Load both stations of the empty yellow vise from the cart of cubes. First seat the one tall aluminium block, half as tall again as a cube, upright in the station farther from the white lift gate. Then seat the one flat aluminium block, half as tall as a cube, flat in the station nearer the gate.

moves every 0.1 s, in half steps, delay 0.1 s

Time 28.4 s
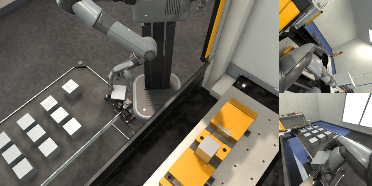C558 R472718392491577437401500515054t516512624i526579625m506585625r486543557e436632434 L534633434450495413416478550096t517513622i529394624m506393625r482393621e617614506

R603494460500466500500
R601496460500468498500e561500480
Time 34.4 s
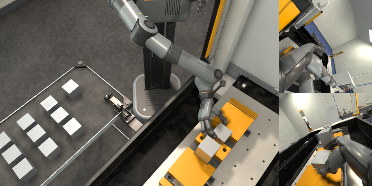C558 R572738352557549434428490431077t516501623i528593624m506596625r487542561e495672429 L534633434450495414416478550096t517513622i529394624m506393625r482393621e617615506

R497488504i500499500m500496500r500499504
R493470507i500499500r500499503e479480489
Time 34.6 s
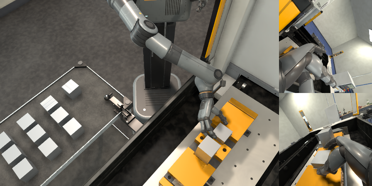C558 R572738352557549434428490431076t516501624i528593625m506594625r487541564e494671429 L534633434450495414416478550096t517513622i529394624m506393625r482393621e617615506

R484448514502500500500
R474436525506500503500t500497500i500503500m500503500
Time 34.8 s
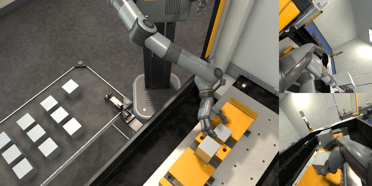C558 R571734353557549434428490431075t516501624i528592625m506593625r487540566e491667427 L535633434450495414416478550096t517513622i529394624m506393625r482393621e617614506

R464428537510500503500t500491500i501509500m500509500
R457426548515502506500t501490499i501507501m500510500
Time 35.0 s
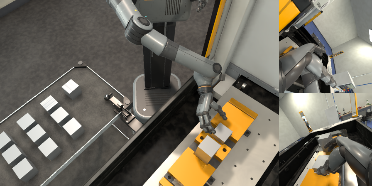C558 R567727356556551435428491431078t516499624i528594625m506594625r487540566e485659425 L534633434450495414416478550096t517513622i529394624m506393625r482393621e617614506

R452426554519502507500
R452430556519500507500i500502500
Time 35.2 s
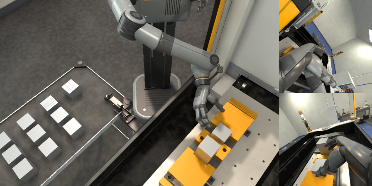C558 R562719362555556438428494431092t517492623i529601625m506601625r487540566e478651424 L534633434450495414416478550096t517513622i529394623m506393625r482393621e617615506

R456438550517500507500t500499500
R464446543515500506500
